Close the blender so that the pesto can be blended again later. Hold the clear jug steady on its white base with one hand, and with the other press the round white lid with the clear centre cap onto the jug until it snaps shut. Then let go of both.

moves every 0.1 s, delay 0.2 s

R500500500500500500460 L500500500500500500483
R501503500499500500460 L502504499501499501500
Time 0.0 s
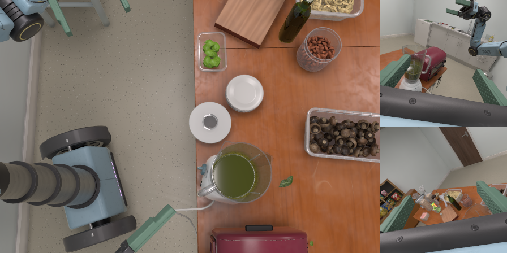C579 R505628234571506570563540433110e456688157 L457654330545507411411496454110e390709360

R504507501498499500460 L506510497502497502500
R506515502497498500469 L512521494503494505500
R508525502495497499500 L518533490505490508500
R507531500493496499500 L522542487507488509500
R503535498492496499500 L524545485508487510500e491511488
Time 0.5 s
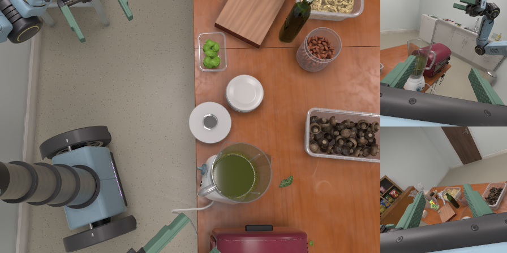C579 R506633235569509572564538433064e454689157 L461661328551513415415493448093e388710359

R499536497492496499500 L524546485508487511500e494511486
R497537496491495500500 L525547485508486511500
R495536495491495500500 L524546486508486510500
R493536495492496499500 L524546486508487510500
R492536495492496499500 L524546486508487511500e505508482
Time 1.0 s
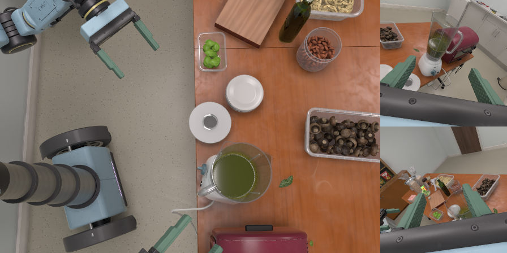C579 R507652233563519575570526434064e444696152 L475686320565536433433487427093e383716353

R491535495492495500500 L523546487508486511500e507508479
R491535495492495500500 L523547487508486511500e508507478
R490536496492496499500 L523546488508486510500e511505477
R490537497491496499500 L523546489509486510500e513504475
R491536497491496500500 L522547490509486511500
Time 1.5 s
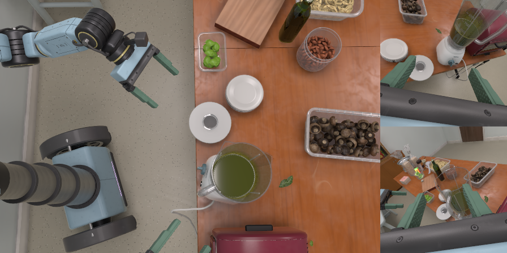C579 R502674230557531576577514437064e428700145 L490715312570560460459488410093e387721340

R492536498492495500500 L522547490508486511500
R492536500492495500500 L521547491508486511500e519496483
R494536503492496499500 L521547492508487510500e525486505
R497535506493497499500 L520547494507488509500e532477521
R501531509495498500500 L518543498505491507500e530476518
